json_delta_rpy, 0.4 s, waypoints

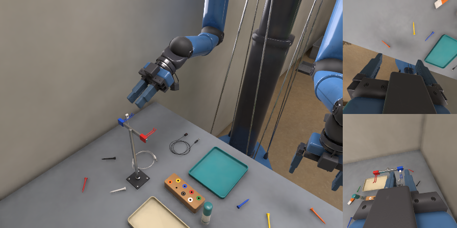R 591 -236 284, 89 -18 -42, -20 -98 0, 26. L 508 280 182, 0 0 -100, 0 -100 0, 94. Camera 1026 148 728, -65 -39 -66, -51 86 0

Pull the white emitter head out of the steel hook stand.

{"right": {"position": {"x": 36.2, "y": -6.0, "z": -22.5}}, "left": {"position": {"x": 0.2, "y": 0.0, "z": -0.2}}}
